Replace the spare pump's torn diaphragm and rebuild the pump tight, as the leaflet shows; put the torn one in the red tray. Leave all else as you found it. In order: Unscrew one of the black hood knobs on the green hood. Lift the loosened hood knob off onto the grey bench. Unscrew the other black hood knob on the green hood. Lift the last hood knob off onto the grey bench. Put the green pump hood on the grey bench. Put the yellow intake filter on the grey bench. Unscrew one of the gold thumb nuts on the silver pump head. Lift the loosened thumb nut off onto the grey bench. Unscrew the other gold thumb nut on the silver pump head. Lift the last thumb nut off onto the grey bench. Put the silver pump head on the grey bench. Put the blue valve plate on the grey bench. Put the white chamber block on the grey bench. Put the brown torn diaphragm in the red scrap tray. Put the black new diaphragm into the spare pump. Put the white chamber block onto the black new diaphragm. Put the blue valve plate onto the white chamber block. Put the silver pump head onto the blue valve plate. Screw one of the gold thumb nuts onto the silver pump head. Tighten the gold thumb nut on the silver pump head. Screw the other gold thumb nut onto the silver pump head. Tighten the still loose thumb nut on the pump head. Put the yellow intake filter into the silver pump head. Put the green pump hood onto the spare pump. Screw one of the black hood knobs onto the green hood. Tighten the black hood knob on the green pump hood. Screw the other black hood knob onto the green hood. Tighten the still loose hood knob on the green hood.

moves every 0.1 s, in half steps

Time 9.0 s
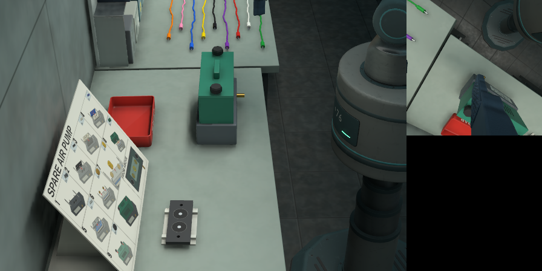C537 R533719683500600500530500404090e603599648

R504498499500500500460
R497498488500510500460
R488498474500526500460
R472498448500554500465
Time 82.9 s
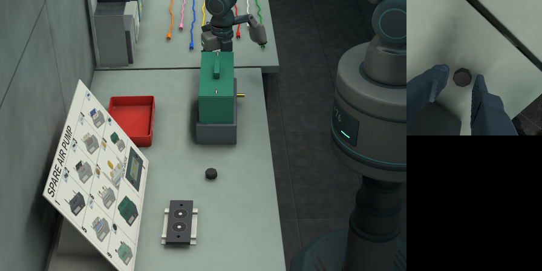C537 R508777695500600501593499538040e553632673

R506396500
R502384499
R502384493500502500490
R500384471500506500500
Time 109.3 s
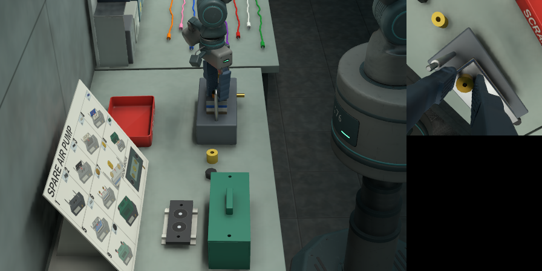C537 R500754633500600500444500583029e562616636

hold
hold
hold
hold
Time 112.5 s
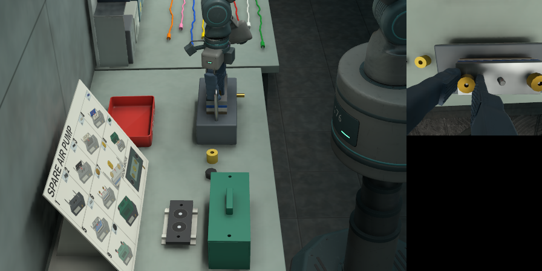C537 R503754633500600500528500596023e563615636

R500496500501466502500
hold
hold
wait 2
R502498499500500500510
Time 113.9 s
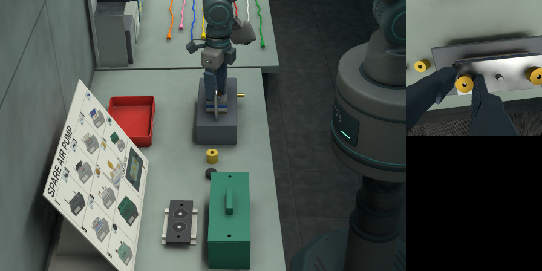C537 R504754634500600500549500587029e564615636

R512498490500602500500
R511498488500618500500
R511498486500624500500
R508496485500624500500
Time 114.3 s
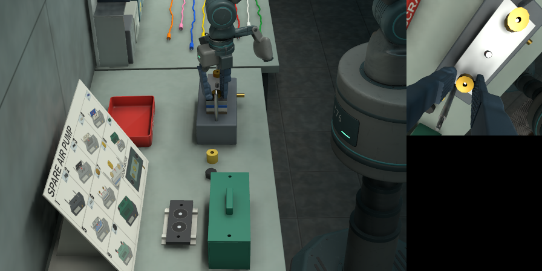C537 R505754631500600501598500522029e565614635

R504496484500622500500
R500498485500622500500
R496498485500624500500
R494498487500624500500
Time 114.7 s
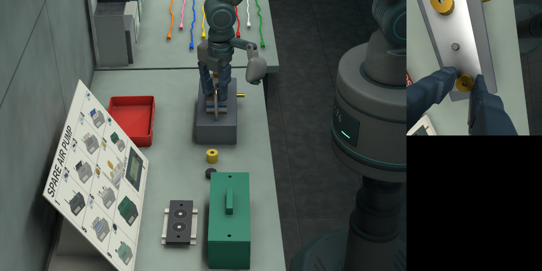C537 R505754628500600501579500438029e565615633

R491498490499622502500
R490498493499622502500
R488498495501624502500
R487498498500624500500
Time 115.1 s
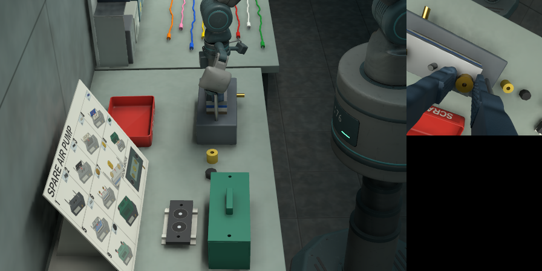C537 R502754627500600501502501400029e563616633

R486498502500622500500
R487498506501622502500
R490498509501624502500
R493498510501624502500
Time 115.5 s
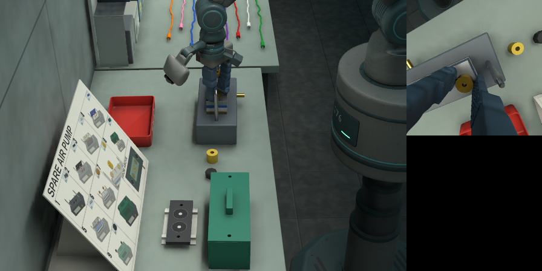C537 R499754628500600500423500436029e562617633

R493498512501624502500
R498498513501622502500
R500496515501622502500
R504496515500622500500
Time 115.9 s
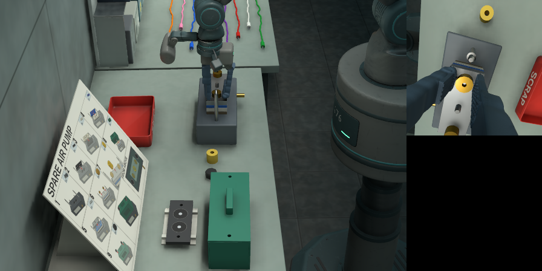C537 R498754631500600500402500519029e561617635

R508498514500624500500
R510500512502612499500
R510498507502592501500
R509496502501562502500
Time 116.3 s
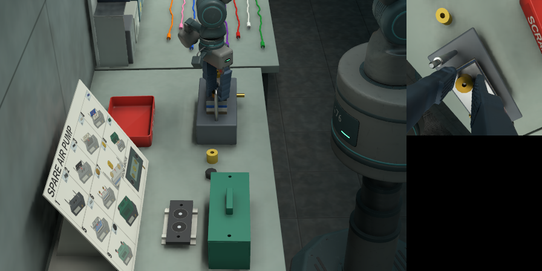C537 R500754633500600500440499580029e562617636

R506496498500530500500
R504498499500508500471
hold
R504498499
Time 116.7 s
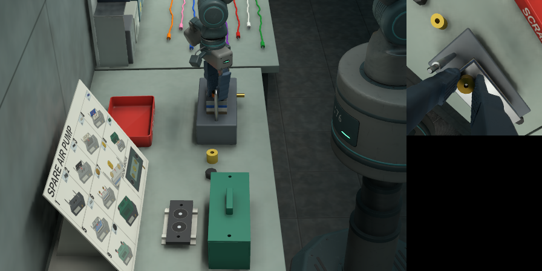C537 R500754633499600500447499585023e562616636

hold
R500496500499480498500
R499496496499446498500
R498496492500414500500
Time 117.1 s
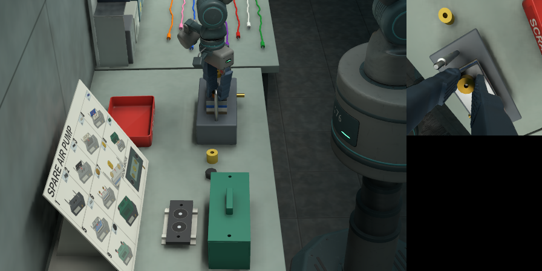C537 R500754632500600501428499569023e562617636

R497496490500392500500
R499496488499380498500
R500496487499378498500
R503496489498378499500
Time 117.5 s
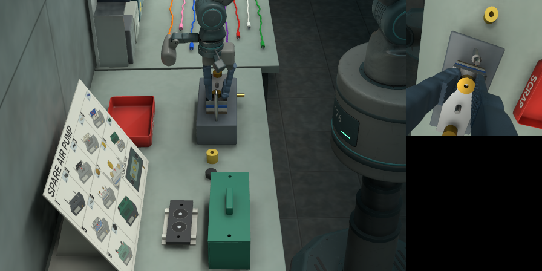C537 R499754630500600501400500491023e561617634

R505496488498376499500
R507496490499376498500
R510496491499376498500
R510496493499378498500
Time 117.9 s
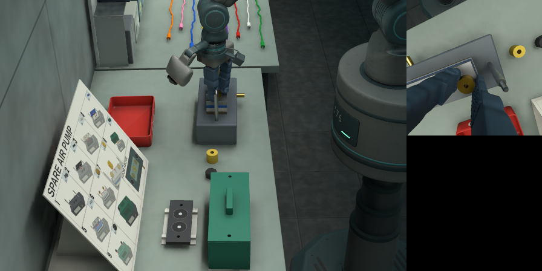C537 R500754628499600501444500417023e562616633

R513496494499378498500
R513496496499376498500
R515496500501376498500
R513496502501376498500
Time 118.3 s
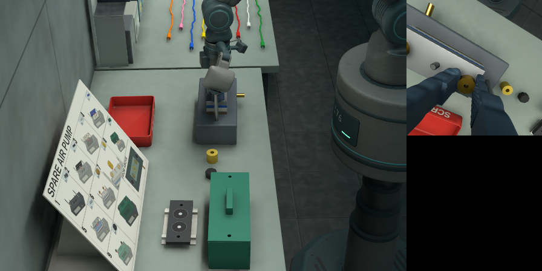C537 R503754628499600500529500404023e564615633

R512496505501378498500
R510496507501378498500
R509496508501376498500
R507496510502376499500
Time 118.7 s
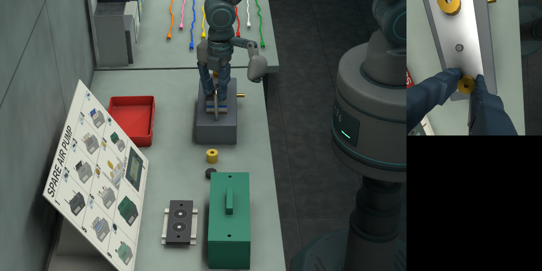C537 R505754629500600500593500462023e564615634

R505496511502376499500
R503496510502378499500
R501496510502378499500
R496496509502376499500
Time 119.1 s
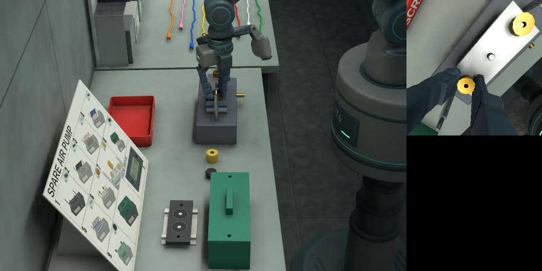C537 R504754632500600500588500548023e564615635

R496496507502376499500
R493496506502384499500
R495496504500398500500
R496496501500428500500
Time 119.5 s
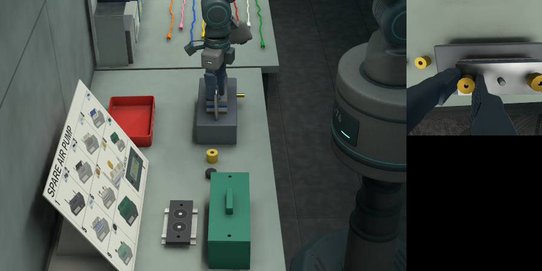C537 R503754633500600500528500596023e563615636

R500496500501466502500
R502496499501490502500
hold
hold
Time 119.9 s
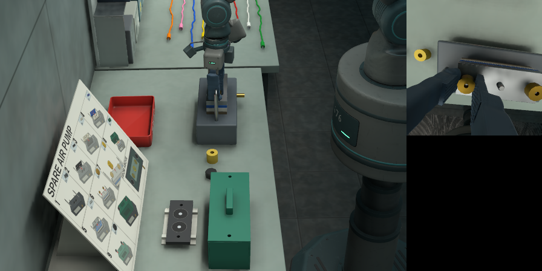C537 R502754633500600500520500598023e563615636

R504496499500500500510
R504496499500500500506
hold
hold
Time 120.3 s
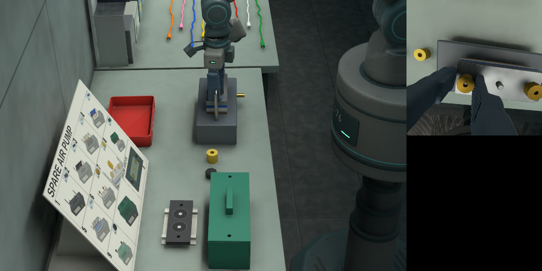C537 R503754633500600500520500598029e563615636

R503498497500512500500
R507498502500534500500
R511498501500564500500
R513498496502594501500
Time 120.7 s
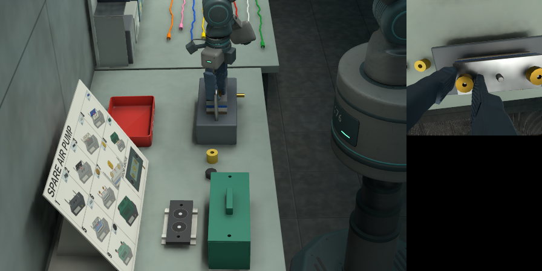C537 R504754634500600500550500587029e564615636

R512498490502612501500
R511498486500618500500
R509498487498620501500
R506498486500620500500
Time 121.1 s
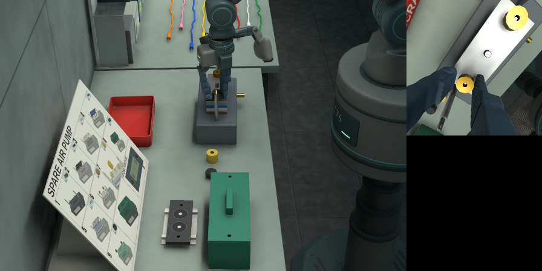C537 R505754631500600500598500520029e565614635

R504496484500618500500
R500496485500618500500
R498498486500618500500
R494498487500620500500
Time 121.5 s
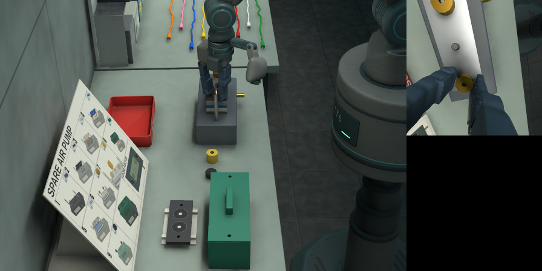C537 R505754628501600501579500439029e565615633

R491498490499620502500
R490498493499618502500
R488498495501618502500
R487498498500620500500
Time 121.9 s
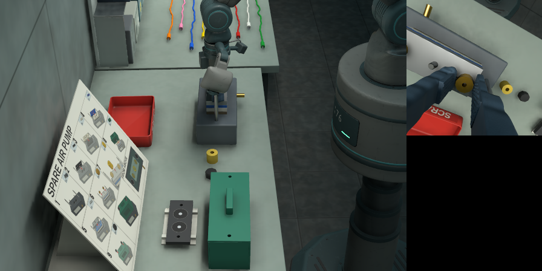C537 R502754627500600501505501400029e563616633

R488498501500620500500
R489498505501618502500
R490498507501618502500
R490498509501618502500
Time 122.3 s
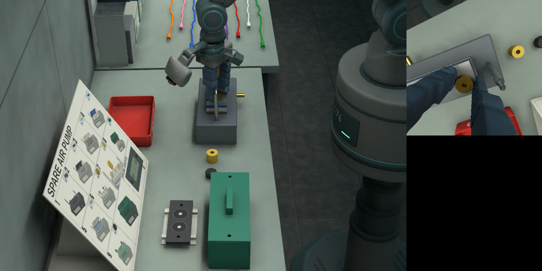C537 R500754628500600500436500423029e562617633

R493498512501620502500
R498498513501620502500
R500498513500604500500
R502498508500580500500
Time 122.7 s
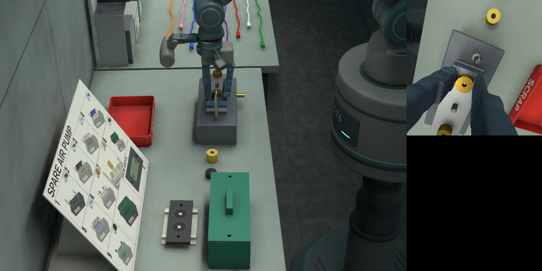C537 R498754630500600500400500502029e561617635

R504498505500550500500
R507496502502522501500
R506496500502506501471
R506498498500500500500
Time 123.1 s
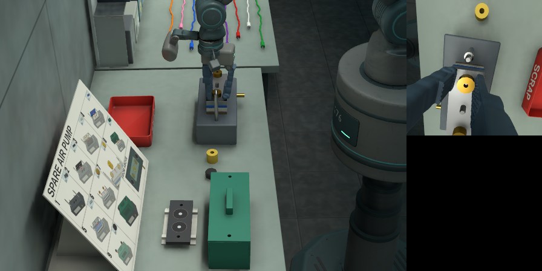C537 R499754631500600501402500519026e561617635

hold
R502498499
hold
hold
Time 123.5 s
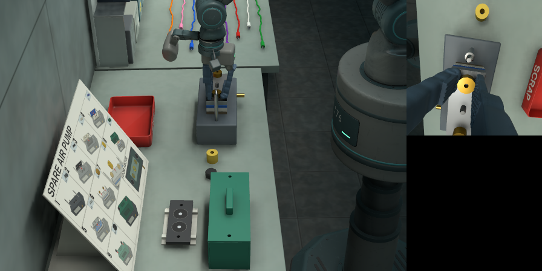C537 R499754631500600500402499518023e562617635

R501498498500488500500
R501498496500466500500
R502498493500436500500
R504498491499406498500
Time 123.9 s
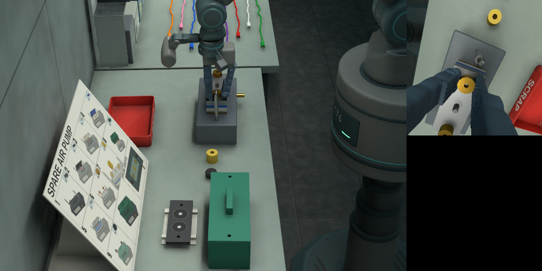C537 R499754630499600500401499486023e562617634

R505498488499388498500
R507498490500382500500
R510498491500382500500
R510498493499382498500
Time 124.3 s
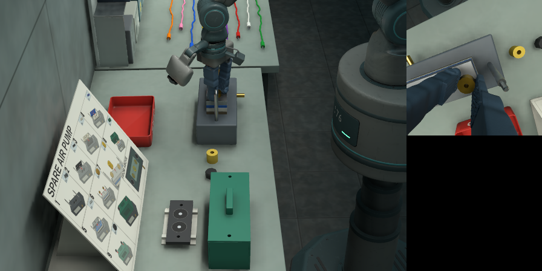C537 R500754628499600500445500417023e562616633

R513498494499382498500
R513498496500380500500
R514498498500380500500
R513498502502382499500
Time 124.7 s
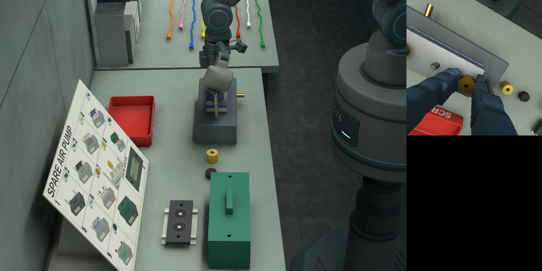C537 R503754628499600500527500404023e563616633

R512498505502382499500
R512498507502380499500
R510498507502380499500
R507498508502382499500
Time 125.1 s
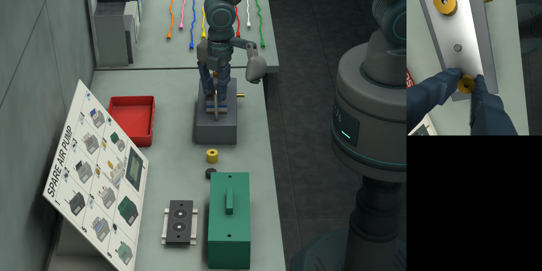C537 R505754629500600500591500458023e565615634

R505498511502382499500
R503498512502380499500
R501498510502380499500
R498498509502382499500
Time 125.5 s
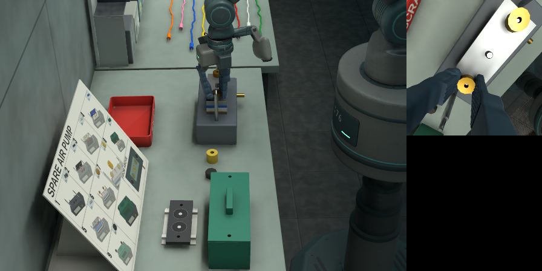C537 R505754632500600500591500541023e565615635

R496498507500382500500
R494498508500380500500
R493498504502394499500
R494498502501420502500
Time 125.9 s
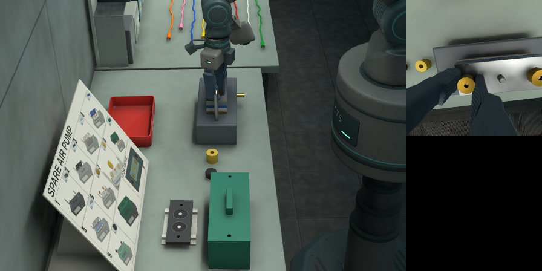C537 R503754633500600500535500594023e564615636

R498498501500450500500
R500498500500478500500
R502498499501494502500
hold
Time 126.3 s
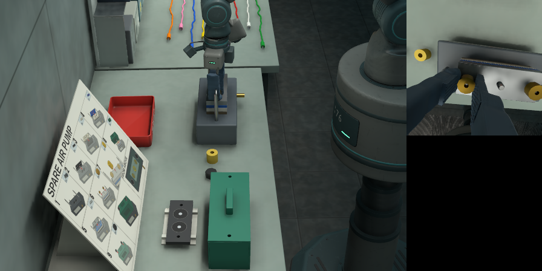C537 R502754633500600500520500598023e563615636

hold
R502498499500500500510
R502498499500500500506
hold
hold
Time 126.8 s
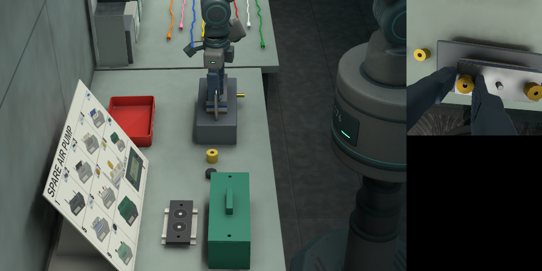C537 R502754634500600500520500598029e563616636

R506498498502512501500
R509498502501534502500
R510496499500564500500
R512496497500594500500
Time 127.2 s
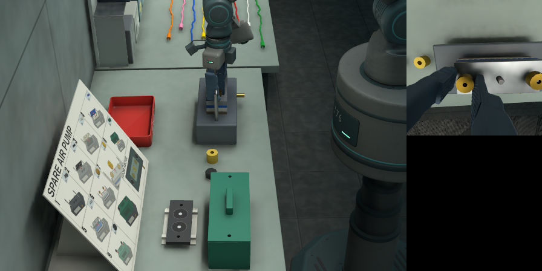C537 R504754634500600500542500591028e564615636

R512496490500612500500
R513498488500618500500
R511496486500620500500
R506496486500620500500
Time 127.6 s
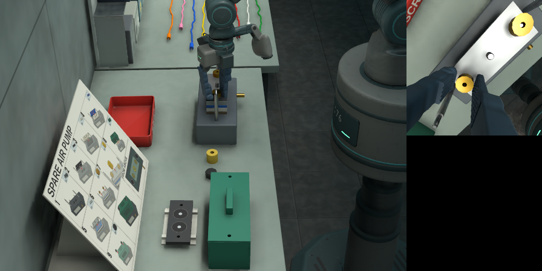C537 R505754631500600501595500530029e565614635

R502496485500620500500
R500498485500620500500
R496498487500620500500
R494498487501620502500
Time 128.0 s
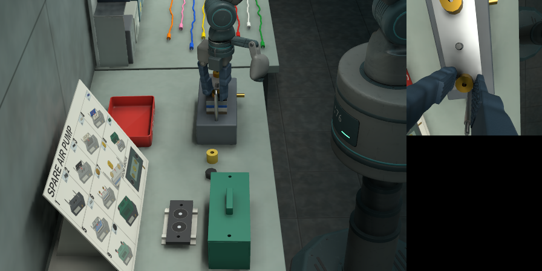C537 R505753628500600501585500447029e565615634

R490496488501620502500
R489496491499620502500
R488498495498618501500
R489498499500618500500
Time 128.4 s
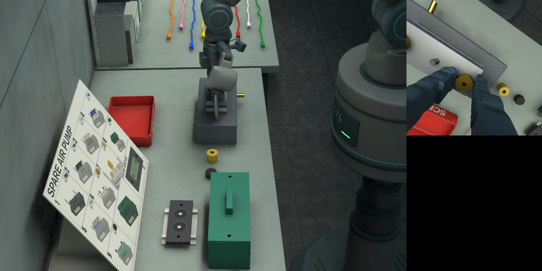C537 R502753627500600500515500401029e564615633

R488498501501620502500
R487496504501620502500
R490496507501620502500
R491496511501620502500
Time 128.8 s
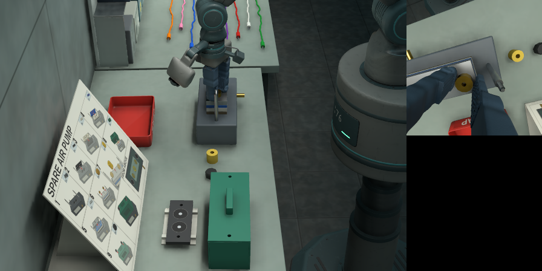C537 R500753627500600501434501425029e562617633

R493498512501618502500
R498498513500618500500
R501498512500606500500
R503496510501582502500
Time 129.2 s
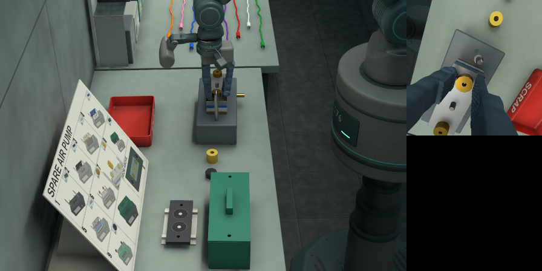C537 R498753630500600500400500497029e561617635

R504496505501550502500
R507498502500522500500
R506498500500506500471
hold
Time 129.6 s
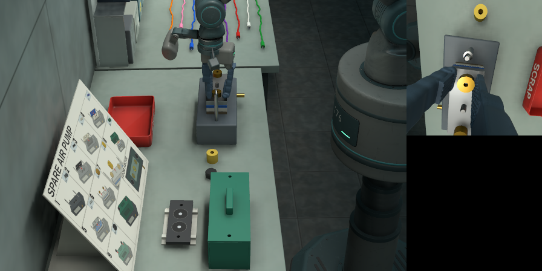C537 R499753631500600500402500521027e562617635

hold
hold
R501496498502486499500
R501496496502466499500
